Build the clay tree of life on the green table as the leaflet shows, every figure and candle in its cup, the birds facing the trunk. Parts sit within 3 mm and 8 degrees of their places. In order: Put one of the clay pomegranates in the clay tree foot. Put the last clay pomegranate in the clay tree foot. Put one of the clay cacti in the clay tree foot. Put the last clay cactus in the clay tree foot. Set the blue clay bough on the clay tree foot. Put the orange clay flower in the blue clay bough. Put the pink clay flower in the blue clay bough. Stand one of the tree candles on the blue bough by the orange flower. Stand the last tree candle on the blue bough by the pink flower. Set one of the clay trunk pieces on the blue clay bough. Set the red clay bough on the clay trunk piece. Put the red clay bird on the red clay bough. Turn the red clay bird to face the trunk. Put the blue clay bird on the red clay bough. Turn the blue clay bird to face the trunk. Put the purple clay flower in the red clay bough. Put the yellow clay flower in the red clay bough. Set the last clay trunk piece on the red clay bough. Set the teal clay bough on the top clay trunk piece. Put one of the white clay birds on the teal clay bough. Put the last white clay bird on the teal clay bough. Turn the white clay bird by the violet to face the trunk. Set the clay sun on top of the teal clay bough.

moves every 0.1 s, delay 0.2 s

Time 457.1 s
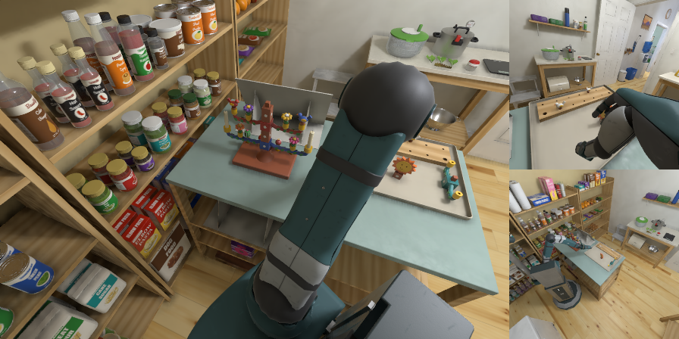C549 R608648398490582556597496523035t515512624i515581625m507544574e542547309 E460549

R554518493505511500500
R554518494505511500500
R554518494505510500500
R554518495505510500500
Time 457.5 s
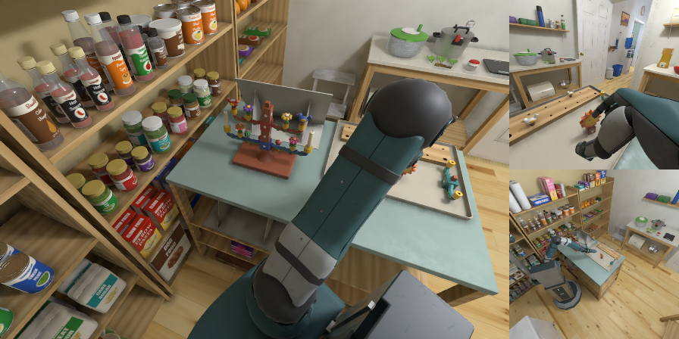C549 R627654396497578562600496509035t515512624i515581625m507544574e554555315 E460549

R554518495506509500500
R553518495506509499500
R553517495505509499500
R554517495505508500500
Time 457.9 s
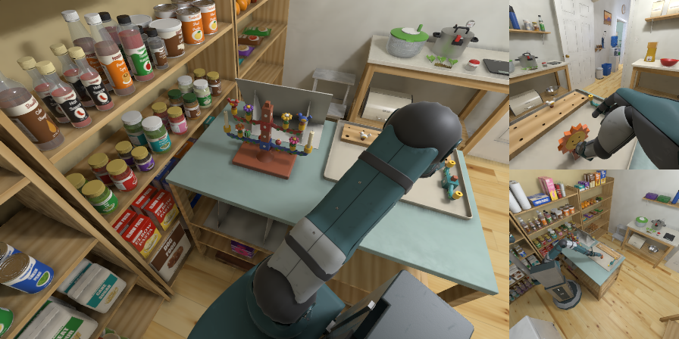C549 R652663395507573568600497493035t515512624i515581625m507544574e567566319 E460549

R553518495505508500500
R553518495506508499500
R552518495506508499500
R548517495505507499500
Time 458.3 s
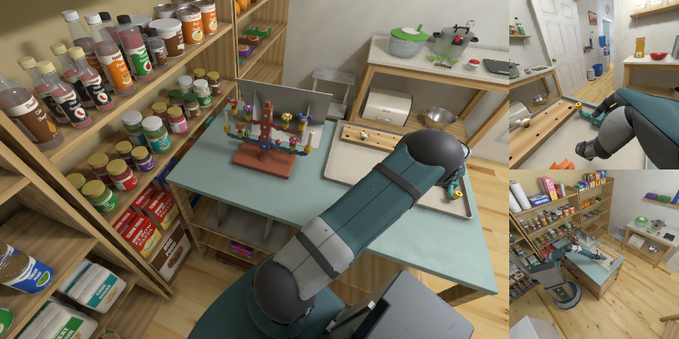C549 R674670393514568572598499481035t515512624i515581625m507544574e579580320 E460549

R542516495504506499500
R533513496504504499500
R523509497503503499500
R514507498
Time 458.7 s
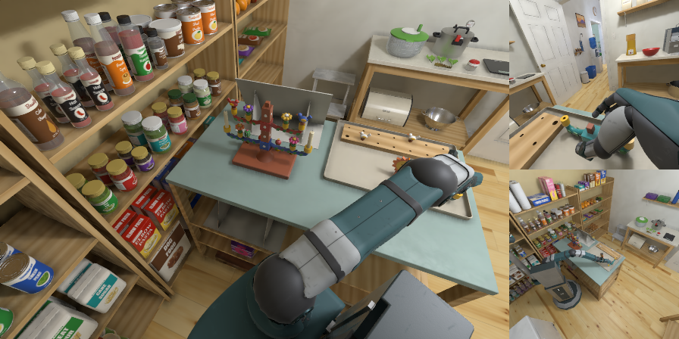C549 R693677392521563575596500473035t515512624i515581625m507544574e588599321 E460549

R508506499501501499500
R504505499
R501504500
R500502500500500500500
